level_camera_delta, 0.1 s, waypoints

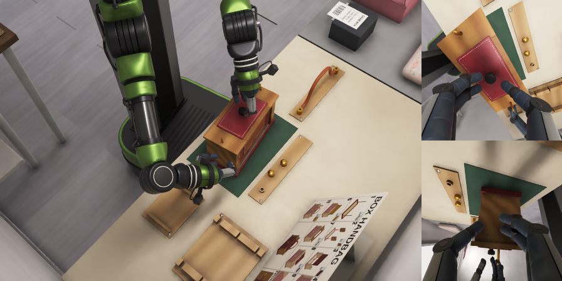R -18 1144 595, 37 69 62, -91 15 38, 28, tips 0 -23 146, 12 21 147, -12 22 146. L 47 1060 727, -5 100 -1, 32 0 -95, 32, tips 0 25 146, 12 -24 147, -12 -24 147. Base. Camera 2039, -4 86 50, 100 4 0

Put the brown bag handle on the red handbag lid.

R548500486453451481500t500500500i500500499m500500500 L523483510492448542501t500500500i500500500m500500500 B500501500
